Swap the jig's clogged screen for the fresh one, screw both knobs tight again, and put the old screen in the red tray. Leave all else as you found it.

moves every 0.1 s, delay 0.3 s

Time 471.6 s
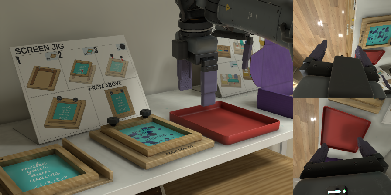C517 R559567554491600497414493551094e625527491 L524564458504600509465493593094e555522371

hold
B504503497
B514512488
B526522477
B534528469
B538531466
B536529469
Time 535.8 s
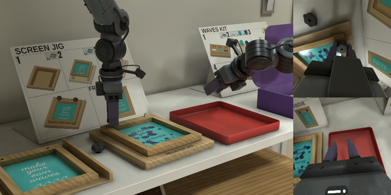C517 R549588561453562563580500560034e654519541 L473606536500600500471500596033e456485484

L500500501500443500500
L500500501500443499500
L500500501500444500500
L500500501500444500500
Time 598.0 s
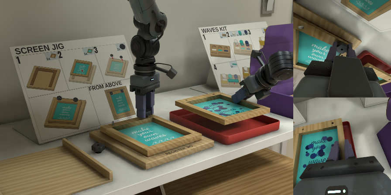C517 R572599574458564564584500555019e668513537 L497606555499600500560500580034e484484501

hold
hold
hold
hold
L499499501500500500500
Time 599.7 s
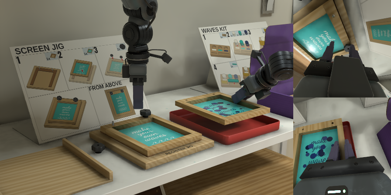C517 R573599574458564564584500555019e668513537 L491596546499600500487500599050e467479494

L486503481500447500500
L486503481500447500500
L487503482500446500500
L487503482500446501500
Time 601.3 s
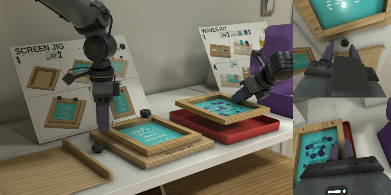C517 R573599574458564564584500555019e668513537 L467601512499600500526500404050e439498453

L499513499500496500500
L500508500
hold
hold
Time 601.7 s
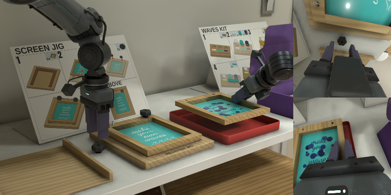C517 R573599574458564564584500555019e668513537 L465605509499600500559500419050e439501450

hold
L500500500
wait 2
L500507500
L500514501501500499500
L501514500
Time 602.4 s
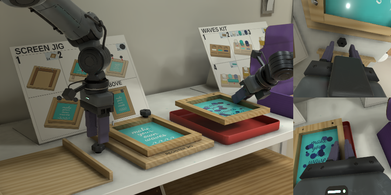C517 R573599574458564564584500555019e668513537 L465607509499600499559500419050e440502450

L501512500
L501511501
L500509501
L500505499
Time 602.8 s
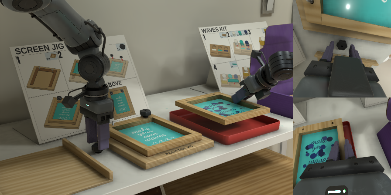C517 R573599574458564564584500555019e668513537 L465612509500600500559500419050e441504450

hold
hold
L499500500500500500460
L499500500500500500460
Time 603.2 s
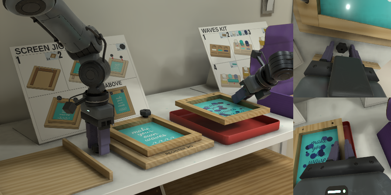C517 R573599574458564564584500555019e668513537 L465616509500600500559500419050e442506451

L500500500500500500460
hold
L500500501500500500460
L500500501500500500490
L500500500500500500490
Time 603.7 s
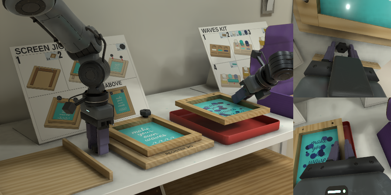C517 R573599574458564564584500555019e668513537 L465616509500600500559500419044e442506451

L500500500500500500490
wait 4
L500489500
L500476500500499500500
L500465502500496500500e491483498
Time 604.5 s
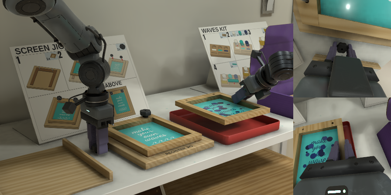C517 R573599574458564564584500555019e668513537 L465616509500600500559500419034e442506451

L502460506500489500500
L504466515499473500500
L507476523499458500500
L509484528499452500500e509498524
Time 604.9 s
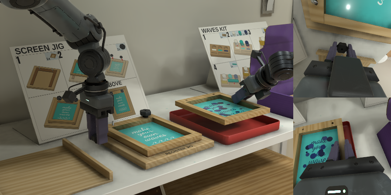C517 R573600574458564564584500555019e668513537 L465606509500600501561501421034e439502449

L509489528500450500500e509493526
L508490528500449500500e510491526
L508491527500450499500e511490527
L507492526500454500500e511493523
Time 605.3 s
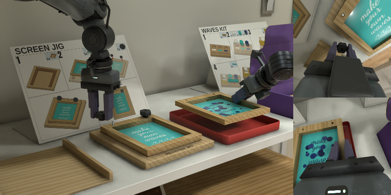C517 R573599574458564564584500555019e668513537 L467595517500600500591500457034e441499456

L507493523500459500500e512500519
L506497518500466500500
L504503513500475500500
L502508507501486500500
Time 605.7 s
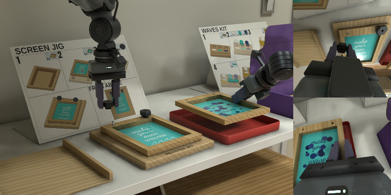C517 R573599574458564564584500555019e668513537 L471590530500600500592500540034e446496467

L501511503501494500500
L500508501
hold
hold
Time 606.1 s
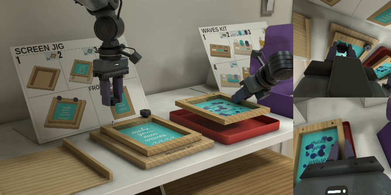C517 R573599574458564564584500555019e668513537 L473591536500600500569500572034e450498472

hold
hold
L500503500500493500500
L500507500499486500500
L501510500499483500500
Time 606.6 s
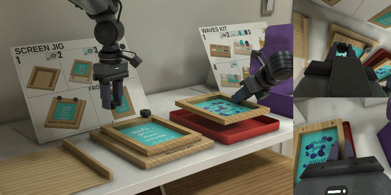C517 R573599574458564564584500555019e668513537 L473593537500600501568499573034e450499472

L501510500500482501500
L500509500500482501500
L500509500500482500500e505513497
L500509501501483500500e510528491
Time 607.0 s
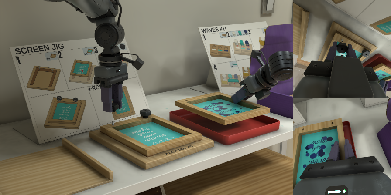C517 R573599574458564564584500555019e668513537 L473596537500600500554500584034e452502472

L501509500500485500500e515535489
L500509498500490500500e512524493
L499509499500495501500e506511497
L499508500500498501500
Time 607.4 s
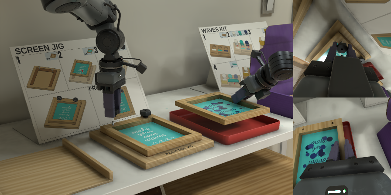C517 R572599574458564564584500555019e668513537 L473600537500600500529500596034e455509470

L500508500500499500500
L500505500
L500502499
hold
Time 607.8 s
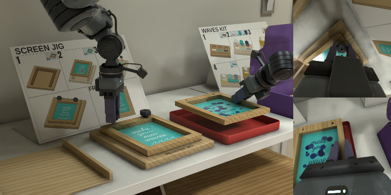C517 R573600574458564564584500555019e668513537 L473604536499600499519501598034e458516468

hold
L500501499500514500500
L500501500500529500500
L500501500499542500500
L500501500499551500500
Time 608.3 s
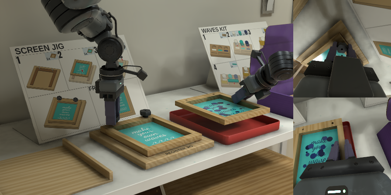C517 R573599574458564564584500555019e668513537 L473605537500600500519500598034e459517468

L500501500499556500500
L500501499499557500500
L500501500499557500500e496487506
L500501500499557500500
